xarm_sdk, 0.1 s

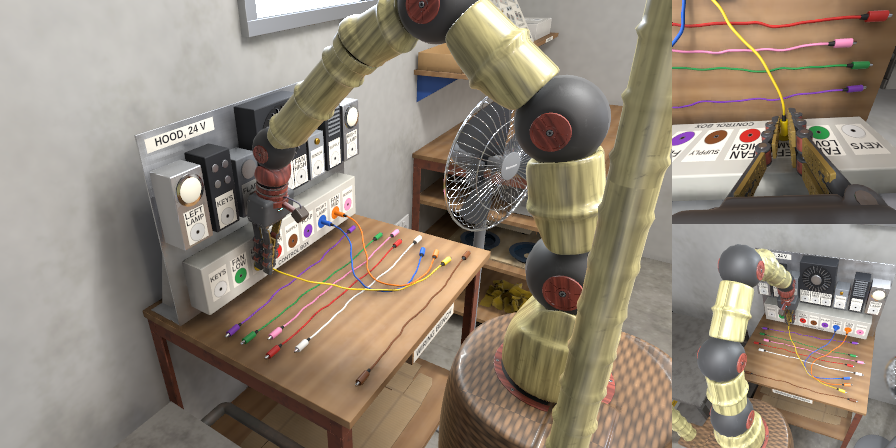R 635 18 89, 20 1 -98, 0 100 1, 11. Camera -63 692 679, 53 -71 -47, -81 -58 -4
arm.set_servo_cartesian([635.1, 18.0, 88.9, 179.7, 11.3, 179.9])
arm.set_gripper_position(72)

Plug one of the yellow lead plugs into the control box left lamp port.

arm.set_servo_cartesian([640.5, 18.6, 91.0, 179.8, 13.3, 179.6])
arm.set_gripper_position(3)
